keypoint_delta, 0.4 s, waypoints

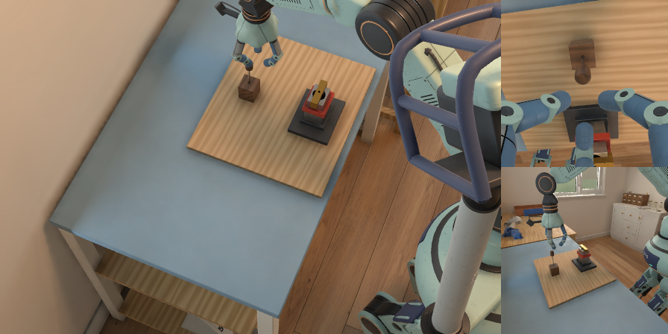R -10 1433 1016, 1 100 -2, 87 0 50, 30, tips 0 -23 147, 20 11 146, -20 11 147. Base. Camera 2392, -2 89 46, 100 2 0

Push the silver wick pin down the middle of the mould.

R481510508500500498494500507t500500500i500500500m500500500
